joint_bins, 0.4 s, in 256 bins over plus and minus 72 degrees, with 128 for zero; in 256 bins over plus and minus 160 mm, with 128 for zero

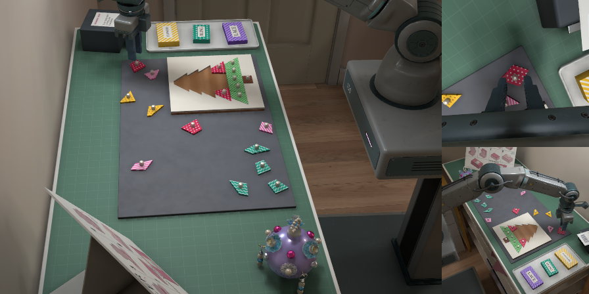R joints 16 62 -6 52 6 65 1, 711 -223 54, 0 0 -100, -38 -93 0, 25. Torso joints 546. Camera 600 1119 924, -7 -74 -67, -100 7 3

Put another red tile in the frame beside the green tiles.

128 129 128 131 128 124 128 59 128
